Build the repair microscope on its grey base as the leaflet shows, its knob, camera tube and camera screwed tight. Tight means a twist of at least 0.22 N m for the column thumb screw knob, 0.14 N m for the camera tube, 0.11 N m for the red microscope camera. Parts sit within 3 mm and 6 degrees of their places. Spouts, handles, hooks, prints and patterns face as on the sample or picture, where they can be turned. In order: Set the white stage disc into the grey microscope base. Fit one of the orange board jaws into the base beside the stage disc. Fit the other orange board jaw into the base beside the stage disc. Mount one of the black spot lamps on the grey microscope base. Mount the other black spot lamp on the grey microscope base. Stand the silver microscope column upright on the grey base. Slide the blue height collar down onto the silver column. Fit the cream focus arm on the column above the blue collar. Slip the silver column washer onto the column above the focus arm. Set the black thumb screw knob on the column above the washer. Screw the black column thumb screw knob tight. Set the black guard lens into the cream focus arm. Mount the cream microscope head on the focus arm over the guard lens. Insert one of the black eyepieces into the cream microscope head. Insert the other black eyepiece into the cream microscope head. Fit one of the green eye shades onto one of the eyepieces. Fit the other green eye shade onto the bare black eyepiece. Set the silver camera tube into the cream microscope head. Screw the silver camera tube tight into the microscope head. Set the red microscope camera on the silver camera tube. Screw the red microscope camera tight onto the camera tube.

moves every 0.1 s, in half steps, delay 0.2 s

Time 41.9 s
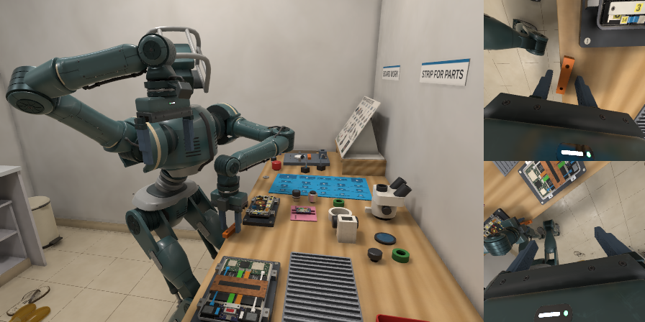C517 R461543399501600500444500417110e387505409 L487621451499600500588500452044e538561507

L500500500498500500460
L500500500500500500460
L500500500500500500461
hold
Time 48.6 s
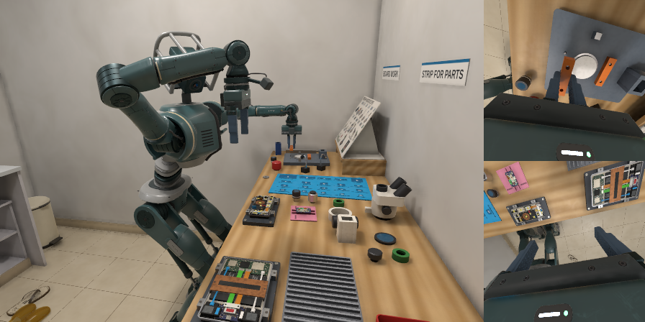C517 R499543441501600500476500403110e427505424 L570605640500600500598500481017e499552666

L500516500
hold
L500502498
hold
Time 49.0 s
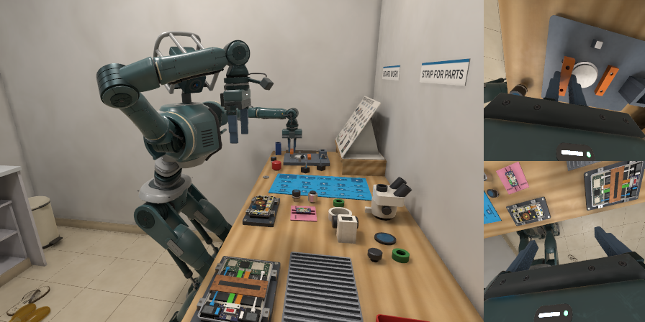C517 R499543441501600500476500403110e427505424 L571610641500600500598500481017e499553666

hold
L500500500
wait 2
L491510498498500500500
L483520497
L485516499
hold
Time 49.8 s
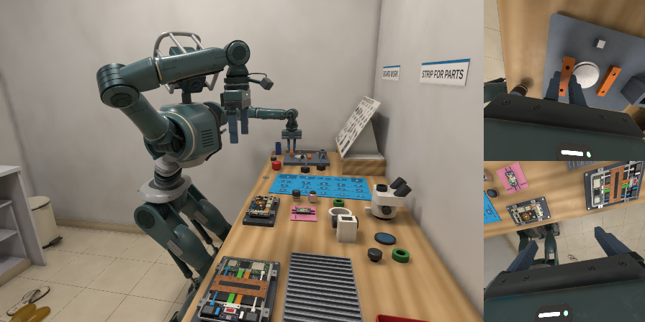C517 R499543441501600500476500403110e427505424 L570611641500600499598500480017e499553666

L500504500
L500508500
L500508500
L500508500
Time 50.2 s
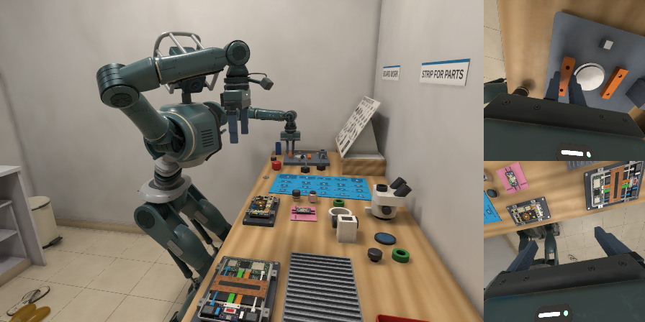C517 R499543441501600500476500403110e427505424 L568613641500600499598500481017e498553667

L500508500
L500508500
L500506500
hold
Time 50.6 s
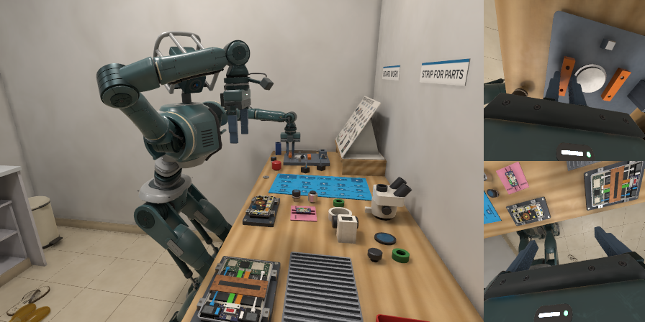C517 R499543441501600500476500403110e427505424 L568615641500600499598499481017e498553667

hold
hold
L500504500
L500508500
L500510500
